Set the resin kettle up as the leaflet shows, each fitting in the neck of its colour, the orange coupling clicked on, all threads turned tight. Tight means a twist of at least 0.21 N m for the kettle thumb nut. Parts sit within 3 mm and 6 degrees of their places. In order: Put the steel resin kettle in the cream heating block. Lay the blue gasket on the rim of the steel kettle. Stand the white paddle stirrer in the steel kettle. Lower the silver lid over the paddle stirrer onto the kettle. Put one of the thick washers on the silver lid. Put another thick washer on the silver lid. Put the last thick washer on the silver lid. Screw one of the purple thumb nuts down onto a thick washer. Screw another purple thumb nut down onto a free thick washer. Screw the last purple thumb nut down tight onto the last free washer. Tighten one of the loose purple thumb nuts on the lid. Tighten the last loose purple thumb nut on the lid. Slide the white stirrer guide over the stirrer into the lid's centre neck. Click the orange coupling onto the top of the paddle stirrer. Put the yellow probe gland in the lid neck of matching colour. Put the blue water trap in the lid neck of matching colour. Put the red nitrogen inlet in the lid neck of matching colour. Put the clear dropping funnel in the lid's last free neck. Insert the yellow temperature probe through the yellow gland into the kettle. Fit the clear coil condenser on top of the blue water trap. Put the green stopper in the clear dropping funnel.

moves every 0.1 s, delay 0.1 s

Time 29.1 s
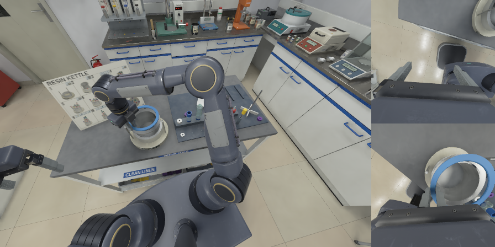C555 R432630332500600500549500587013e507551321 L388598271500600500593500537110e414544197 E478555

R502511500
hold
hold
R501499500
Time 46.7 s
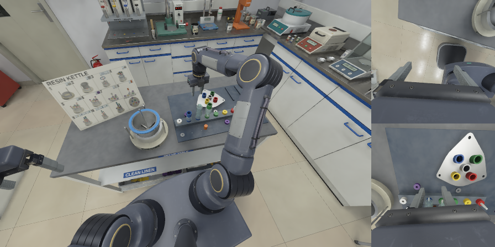C555 R518635400499600500595500532043e548556330 L388598271500600500593500537110e414544197 E478555

R544518529500505500500
R542518527501505500500
R537515524501504499500
R528511519501503499500
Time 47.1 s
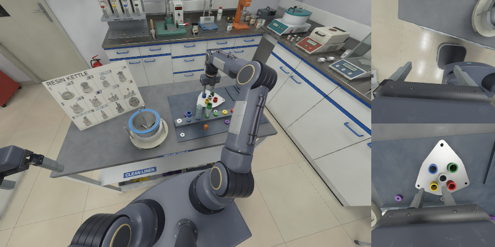C555 R535643411500600500597500525043e551565337 L388598271500600500593500537110e414544197 E478555

R514505510500502500500
R505502502500501500500
hold
hold
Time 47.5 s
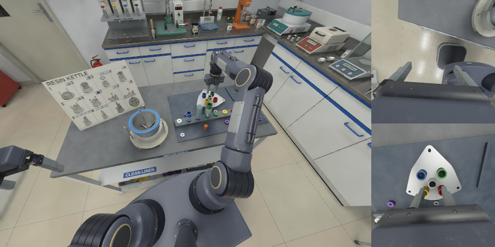C555 R539645414500600500597500523043e552568339 L388598271500600500593500537110e414544197 E478555

R500499499
hold
R499499499
hold
R499499499
hold
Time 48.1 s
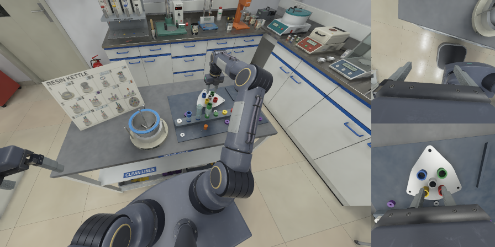C555 R539644414500600500597500523043e552568339 L388598271500600500593500537110e414544197 E478555

hold
R500508500
R499518500
R500525500e504511506
R500526500
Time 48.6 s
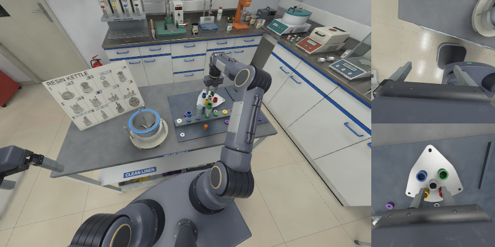C555 R539650414500600500597500523043e552571341 L388598271500600500593500537110e414544197 E478555

R500524499
R500518499
R500509499
hold
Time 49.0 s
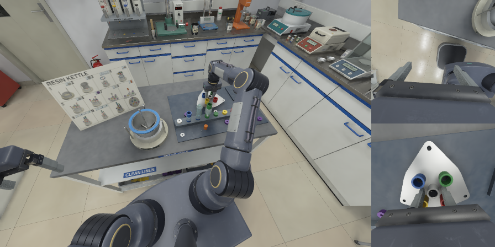C555 R538659415500600500597500523043e553574342 L388598271500600500593500537110e414544197 E478555

hold
R500498499501500500460
R500499499501500500460
R500499499500500500460
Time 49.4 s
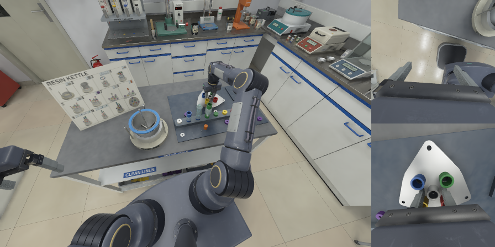C555 R538659415500600501597500523043e553573342 L388598271500600500593500537110e414544197 E478555

hold
hold
R500499499500500500470
hold
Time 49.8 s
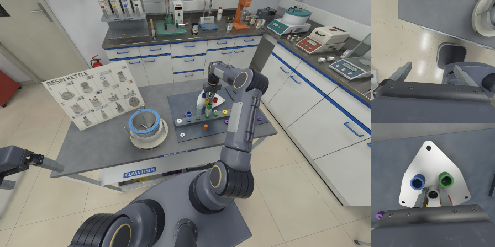C555 R539659415500600500597500523030e553574342 L388598271500600500593500537110e414544197 E478555

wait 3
R499486498
R496472497
R485458491
R475450484
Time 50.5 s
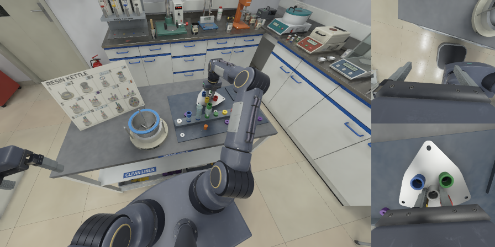C556 R536651412500600500597500523030e552569339 L388598270500600500593500537110e414544196 E478555

R467451479
R465455478
R465460477
R465461477
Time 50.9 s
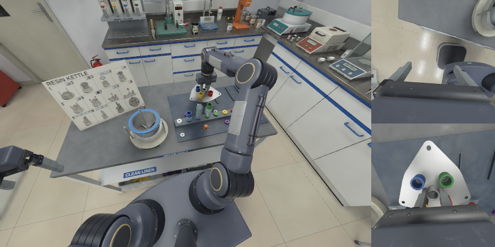C555 R522634404500600500597500523030e547558331 L388598271500600500593500537110e414544197 E478555

R463464476500501501500
R460467474
R458471473
R458475473
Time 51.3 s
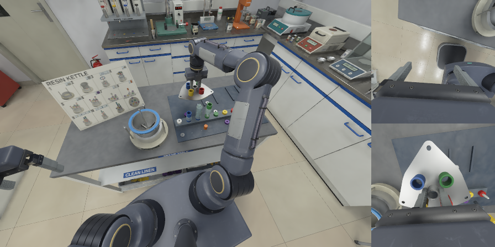C555 R505622394500600500598500522030e543551326 L388598271500600500593500537110e414544197 E478555

R456476472e488492493
R457477472500500500500
R457477472500501500500
R458478472
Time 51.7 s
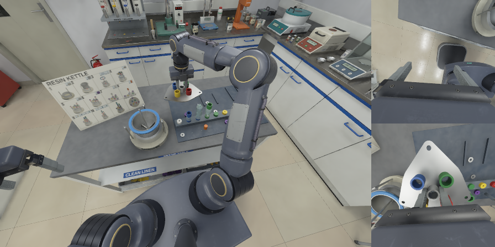C555 R486613382500600500598500521030e536548322 L388598271500600500593500537110e414544197 E478555

R457477472
R457477472
R460479474
R465482476
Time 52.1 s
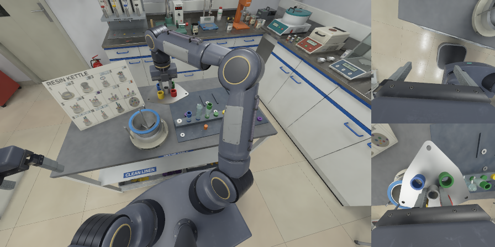C555 R467606371500600500598500521030e528547320 L388598271500600500593500537110e414544197 E478555

R469488479
R470492480501501501500
R465496476
R460496473
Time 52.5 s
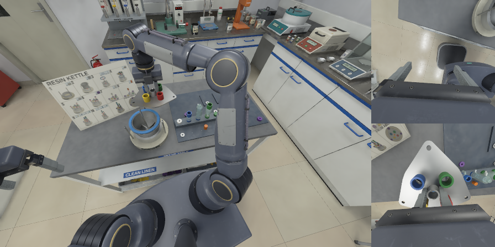C555 R453603362500600501598500519030e519547319 L388598271500600500593500537110e414544197 E478555

R463497475
R473498482500500500500
R486497490
hold
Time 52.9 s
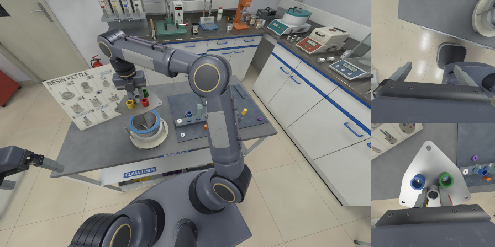C555 R440604354500600501598500520030e510549318 L388599271500600500593500537110e415544197 E478555

hold
hold
hold
hold
R502496499
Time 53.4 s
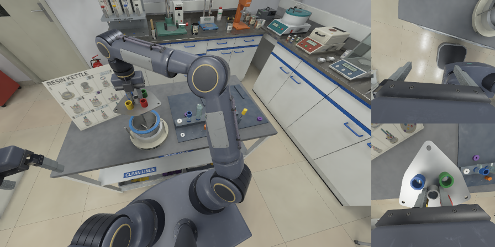C555 R440604354500600501598500520030e510549318 L388599271500600500593500537110e415544197 E478555

R503496499
hold
hold
hold
R503499490e506499500
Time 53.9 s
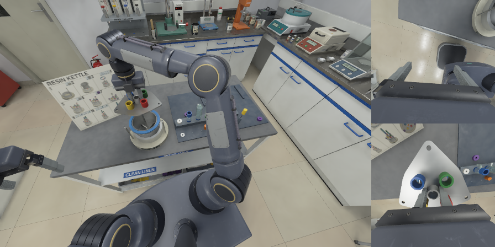C555 R440604354500600501598500520030e511549318 L388599271500600500593500537110e415544197 E478555

R505504481e510496498
R505509481499500500500e508495497
R503513489
R502523495
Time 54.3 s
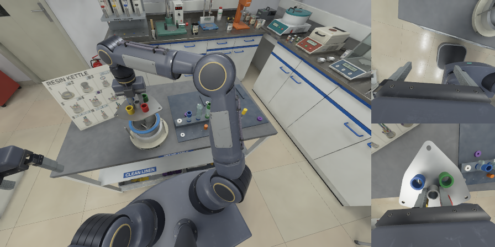C555 R441609348500600500598500519030e514547318 L388598271500600500593500537110e414544197 E478555

R502530499
R502528499
R501520499
R501513499
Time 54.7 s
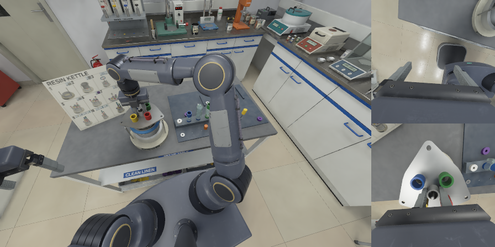C555 R442622348500600500598500519030e513549319 L388599271500600500593500537110e415544197 E478555

R502508499
R501501499
hold
hold
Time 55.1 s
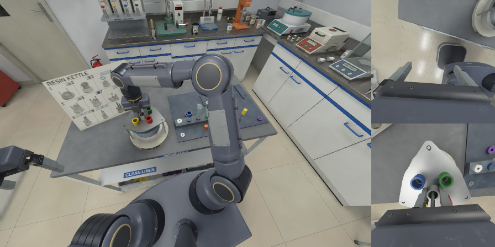C555 R441627348500600500598500519030e513549320 L388599271500600500593500537110e414544197 E478555

hold
R502500500
R502505500501501500500
R502507500
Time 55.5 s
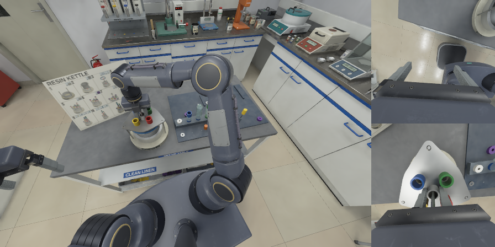C555 R442629348500600500598500519030e512550320 L388599271500600500593500537110e414544197 E478555

R501505499
hold
R502498499
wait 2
R502502499500500500512
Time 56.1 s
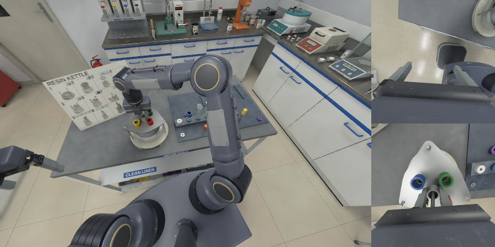C555 R441631348500600501598500519030e512550321 L388599271500600500593500537110e414544197 E478555

hold
hold
hold
hold
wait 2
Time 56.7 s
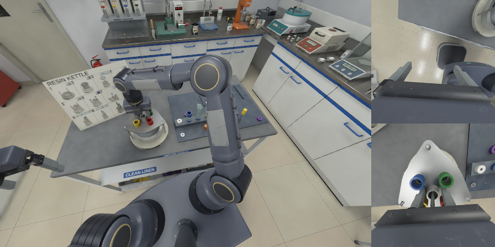C555 R442631348500600501598500519042e512550321 L388599271500600500593500537110e414544197 E478555

hold
R501486499
R501471499
R501457499
R501451500
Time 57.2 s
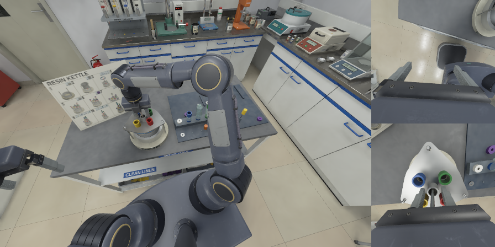C555 R442623348500600501598500519042e513548319 L388599271500600500593500537110e414544197 E478555

R503452500
R507461502
R518478506
R530495510500499500500
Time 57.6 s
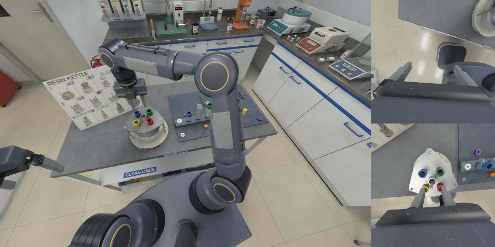C555 R443605349500600501598500519042e516545316 L388599271500600500593500537110e414544197 E478555

R541505515e532495501
R547510518
R549511519
R550511519
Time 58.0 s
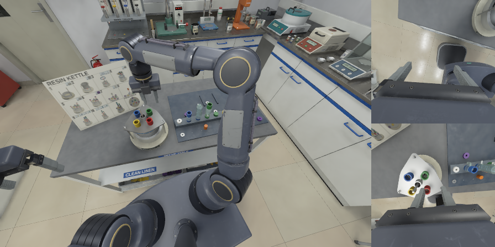C555 R461608355500600501598500520042e530543315 L388598271500600500593500537110e414544197 E478555

R549511518500499500500
R549512518
R549512519
R548511519
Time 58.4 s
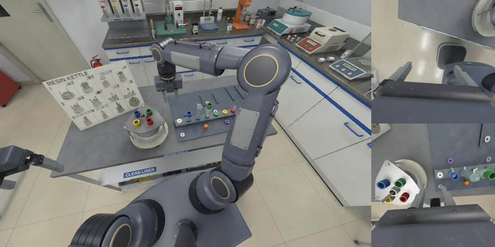C555 R482613364500600501598500520042e542542312 L388598271500600500593500537110e414544197 E478555

R550511519500499500500
R549511518
R550512519
R550512518
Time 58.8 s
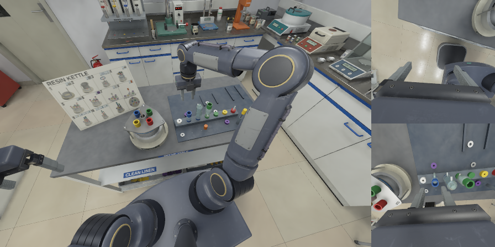C555 R503618372499600500598501521042e549542310 L388598271500600500593500537110e414544197 E478555

R548511518500499500500
R549512519
R547515518
R545519517
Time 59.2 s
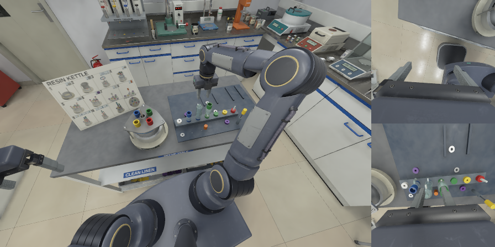C555 R524624380499600500597501522042e554544311 L388598271500600500593500537110e414544197 E478555

R538528514
R531537512
R523543508e508515517
R521546507501499499500e509517519
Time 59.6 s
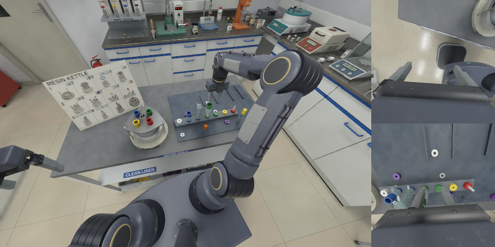C555 R540638386499600500597501522042e557549318 L388598271500600500593500537110e414544197 E478555

R517539506e506515517
R513530504
R507516501
hold
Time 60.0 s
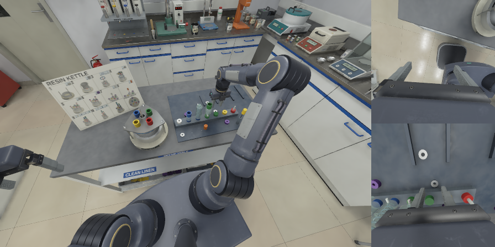C555 R546653389500600500597500523042e559554323 L388598271500600500593500537110e414544197 E478555

hold
hold
hold
hold
R499499500
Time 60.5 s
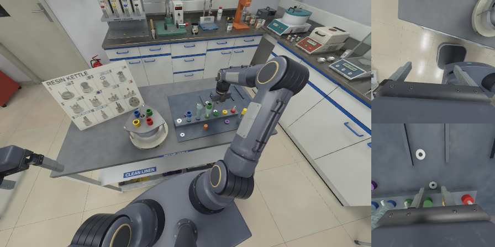C555 R546654389500600500597500523042e559554323 L388598271500600500593500537110e414544197 E478555

hold
hold
hold
R500508498
R501517497499501500500
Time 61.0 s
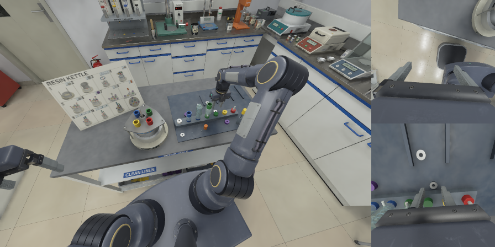C555 R546654389500600501597500523042e559554324 L388598271500600500593500537110e414544197 E478555

R501520497
R500518498
R500514499
R500510499
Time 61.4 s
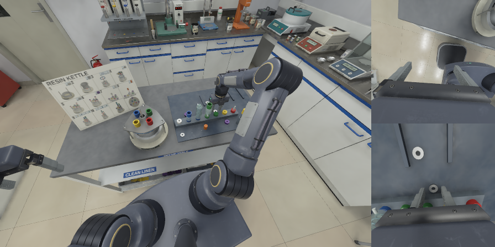C555 R546663388500600499597500522042e559557327 L388598271500600500593500537110e414544197 E478555

R500505499
hold
hold
R500499499500500500460
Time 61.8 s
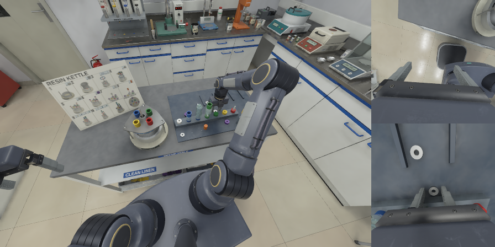C555 R546665388500600499597500522042e559558328 L388598271500600500593500537110e414544197 E478555

R500499499500500500460
R500499499501500500460
hold
R501499499500500500462
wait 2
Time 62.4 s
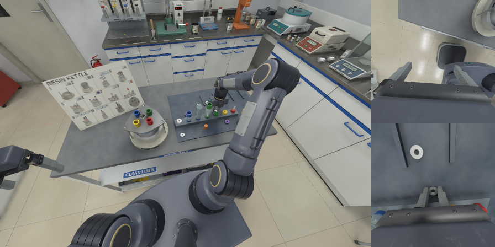C555 R546665388500600500597500522022e559558328 L388598271500600500593500537110e414544197 E478555

hold
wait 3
R500485499
R500469499
R499454499
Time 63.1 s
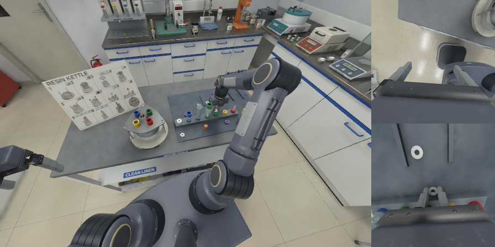C555 R546658388500600500597500522022e559555325 L388598271500600500593500537110e414544197 E478555

R497448498500499500500
R490446494500497500500
R481449488500495500500
R473454484499493500500
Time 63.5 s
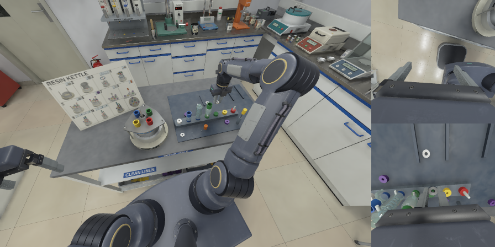C555 R542636386500600500596500526022e557547315 L388598271500600500593500537110e414544197 E478555

R467460481499492500500
R461471478500490500500
R456481475500489500500
R454488474500489500500
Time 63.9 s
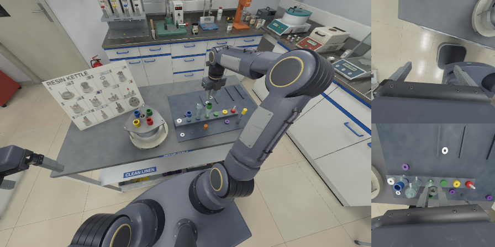C555 R525623377500600500592500540022e555542308 L388598271500600500593500537110e414544197 E478555

R456494475499490501500
R455496474499489501500
R452496473500488500500
R451496472500488500500
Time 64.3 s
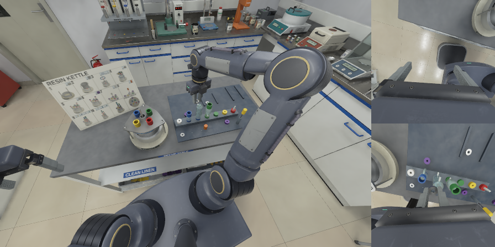C555 R505621366500600500584500555022e551541307 L388598271500600500593500537110e414544197 E478555

R451497472500488501500
R451497472500488501500
R451497472500488500500e484503512
R452496473500488500500
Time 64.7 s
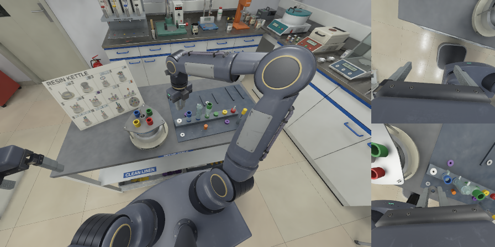C555 R484620355500600500573500569022e545541310 L388598271500600500593500537110e414544198 E478555

R453496474500488501500
R461497478500490501500
R469498482500492500500
R483498489
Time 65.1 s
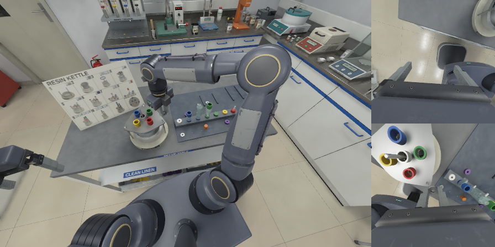C555 R466619345501600500561500579022e535543315 L388598271500600500593500537110e414544197 E478555

hold
R501499499500500501500
hold
R502501499
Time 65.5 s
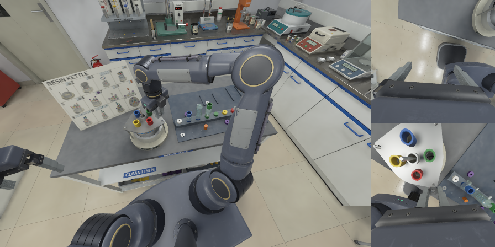C555 R464619345500600500560500580022e535543315 L388598271500600500593500537110e414544197 E478555

R504509498
R506516497
R504518498
R502516499
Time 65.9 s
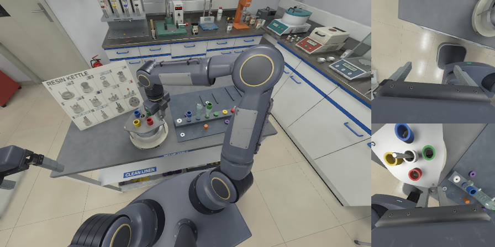C555 R466625344500600500560500580022e535543315 L388598271500600500593500537110e414544198 E478555

R501513499
R501510499
R501510499
R501509499
